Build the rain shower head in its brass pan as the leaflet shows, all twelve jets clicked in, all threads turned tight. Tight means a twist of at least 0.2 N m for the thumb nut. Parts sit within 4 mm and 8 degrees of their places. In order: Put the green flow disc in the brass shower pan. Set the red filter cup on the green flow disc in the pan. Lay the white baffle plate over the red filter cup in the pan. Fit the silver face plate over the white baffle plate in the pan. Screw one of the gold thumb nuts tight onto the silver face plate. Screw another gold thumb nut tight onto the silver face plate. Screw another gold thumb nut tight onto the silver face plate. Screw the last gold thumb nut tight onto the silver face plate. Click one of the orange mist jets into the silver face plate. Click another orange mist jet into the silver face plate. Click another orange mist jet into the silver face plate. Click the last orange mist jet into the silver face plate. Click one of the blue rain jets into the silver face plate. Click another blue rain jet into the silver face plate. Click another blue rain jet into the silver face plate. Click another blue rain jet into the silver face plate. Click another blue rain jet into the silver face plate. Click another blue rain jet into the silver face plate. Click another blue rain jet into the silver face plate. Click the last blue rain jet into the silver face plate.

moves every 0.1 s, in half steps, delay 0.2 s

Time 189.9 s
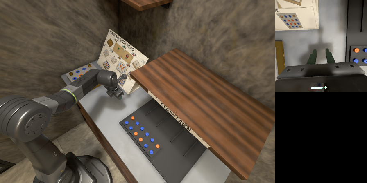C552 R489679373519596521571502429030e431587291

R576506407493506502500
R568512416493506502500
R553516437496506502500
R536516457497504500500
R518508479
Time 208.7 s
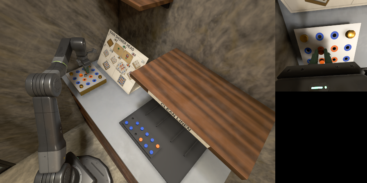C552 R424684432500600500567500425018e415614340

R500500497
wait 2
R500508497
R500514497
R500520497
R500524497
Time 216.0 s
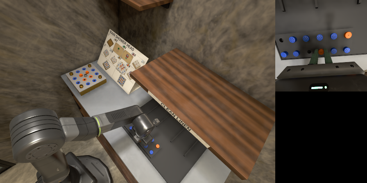C552 R524693312506600505566500424019e446587280

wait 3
R498500499
hold
hold
R497482500
R493462502
R477438517
R459428539
R434444565
R415470585
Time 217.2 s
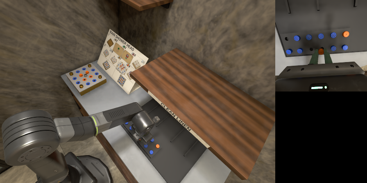C552 R522686314506600505566500424018e442586278

R404488594
R403496596
R403500596
R404502597
R404502597502498501500
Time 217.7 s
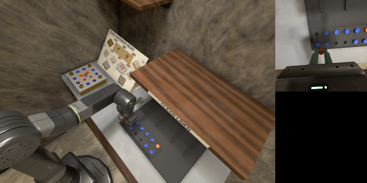C552 R500678335507600505566499424018e432584277

R404502597
R403500596
R403500596
R404500597
R404502597
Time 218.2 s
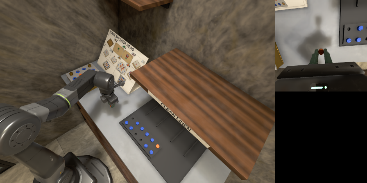C552 R475678361507600505566499425018e428585284

R404502597
R404502597
R404500597502498501500
R404500597
R406500593
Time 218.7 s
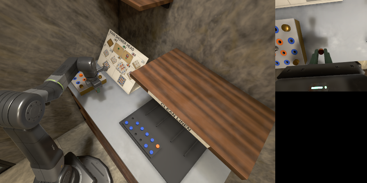C552 R449678387507600505566499425018e424589299

R411502590
R428508573
R448514553
R472518526
R492520506
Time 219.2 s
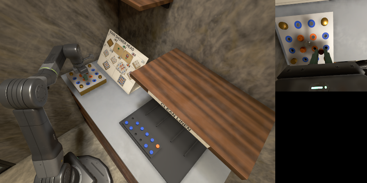C552 R426679411506600505567499426018e416598318

R500514497
hold
hold
hold
hold
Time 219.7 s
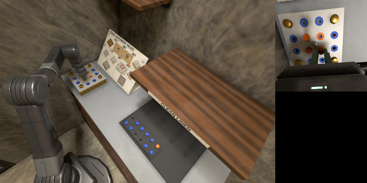C552 R422683415506600505567500426018e414600322

R503498497
R504498495
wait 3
R501498498
R501500498
R501506498
R501510498
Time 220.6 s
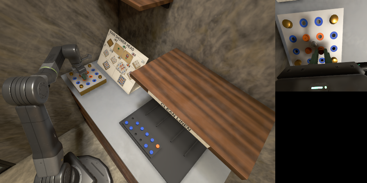C552 R423683414506600505567500426018e414600322

R501512496
R501510496
hold
hold
R501508498
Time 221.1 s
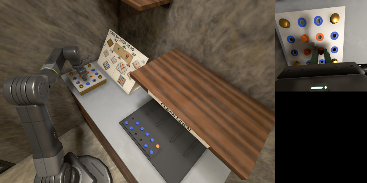C552 R423685414506600505567500426018e414600322

R501516498
R500522497
R500526497
R500526497
R500522497
R500508497
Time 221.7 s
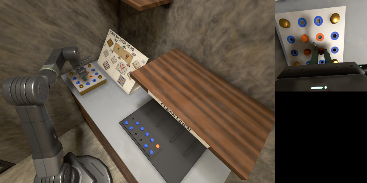C552 R423686414506600507567501426019e414600323

R501494498
R501490498
hold
hold
R500490497500500500511
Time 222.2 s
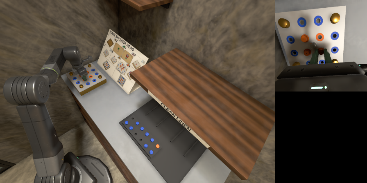C552 R423686414506600505567500426018e414601323

hold
hold
hold
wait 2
R501502498
hold
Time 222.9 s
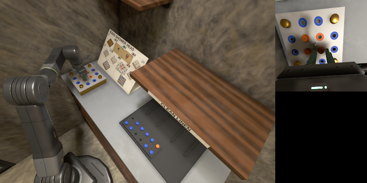C552 R423684414506600505567500426029e414600322

hold
hold
R500482497
R505466491
R531468469501502498500
R562482445503504497500
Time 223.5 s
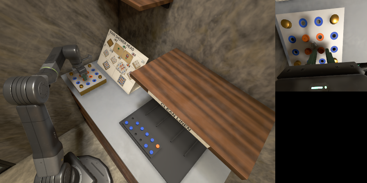C552 R423683414506600505567500426029e414600322

R585492425503506497500
R594496414501506496500
R596498411502506494500
R596498411502506494500
R598498412501506496500
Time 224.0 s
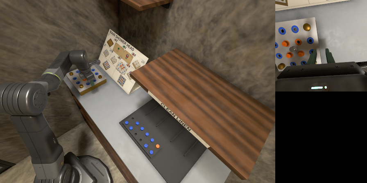C552 R442679398509599507564499423029e420593309

R598498412501506496500
R598498412502506494500
R598498412502508494500
R598498412501508496500
R596498414501506496500
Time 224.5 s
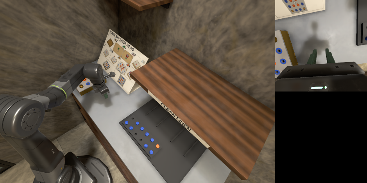C552 R468679374513599508559499419029e427587292

R596498414502506494500
R598500412502506494500
R598500412502506494500
R596498414502506494500
R596498414502508494500
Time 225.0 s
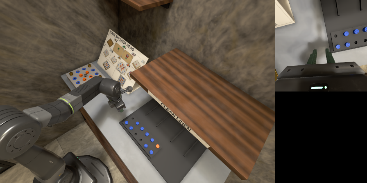C552 R494679351517598510554499416029e430585281

R599498414501508496500
R599500414501506496500
R598498415504506495500
R598498415504506495500
R598500415502506494500
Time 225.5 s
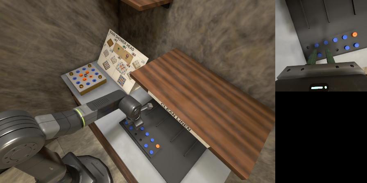C552 R520679328522597511549499413029e435585277

R594506420501506496500
R585514428501506496500
R565518445501506496500
R542516462
R521508481
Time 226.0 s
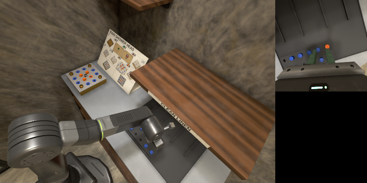C552 R544681307525596513544500410029e446587277

hold
hold
hold
hold
hold
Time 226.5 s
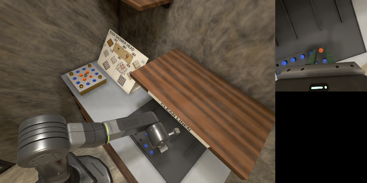C552 R548683303526596513544500410029e451588277

R496500502
R495500503
hold
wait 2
R500516497
R498534496
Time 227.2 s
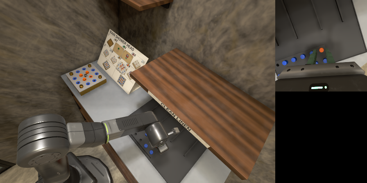C552 R548683304526596512544500410029e450588277

R498540499
R498534499
R498522499
R497514500
R497506500
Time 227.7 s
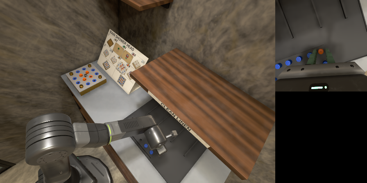C552 R548691303526596512544500410029e454589279

hold
R498498499501500498470
hold
R497498500500500500500
hold
